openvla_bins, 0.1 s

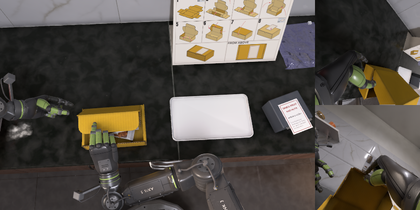R -189 69 837, -20 -84 51, -3 -52 -86, 0, tips 15 41 124, 16 55 125, 6 45 63, -10 43 56, -22 42 51. L -312 10 944, 95 22 23, 15 32 -94, 45, tips 15 -5 124, 15 -88 126, 6 -44 74, -10 -40 66, -22 -40 59. Base. Camera 1842, 1 -33 -94

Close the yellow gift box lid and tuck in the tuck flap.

128 128 128 128 128 128 1 128 128 128 128 128 128 128 128 128 128 128 128 128 128 128 129 126 129 116 129 120 121 128 128 128 128 128 128 128 128 128 128 128 128 128 128 128 128 128 128
